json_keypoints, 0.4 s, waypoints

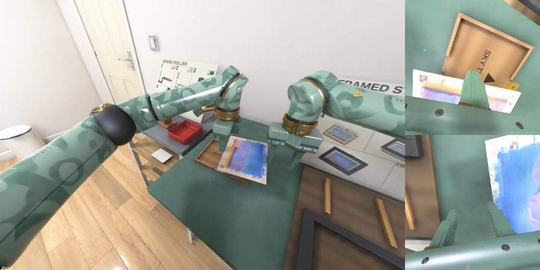R 594 -131 65, 0 -1 -100, 12 99 -1, 50. L 618 47 63, 1 1 -100, 99 -11 1, 0. Base. Camera 260 22 368, 79 21 -58, 26 -97 0
{"right": {"points": [593.5, -129.7, 184.6, 589.4, -165.4, 64.9, 597.8, -95.9, 64.4]}, "left": {"points": [616.3, 45.7, 183.4, 628.0, 46.0, 63.5, 608.1, 48.2, 63.3]}, "base": [0.0, 0.0, 0.000]}

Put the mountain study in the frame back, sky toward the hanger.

{"right": {"points": [592.8, -127.1, 185.6, 589.3, -162.3, 65.5, 597.6, -91.0, 65.8]}, "left": {"points": [616.0, 42.5, 183.7, 627.2, 42.1, 63.8, 607.4, 44.6, 63.7]}, "base": [7.7, -29.3, 0.226]}
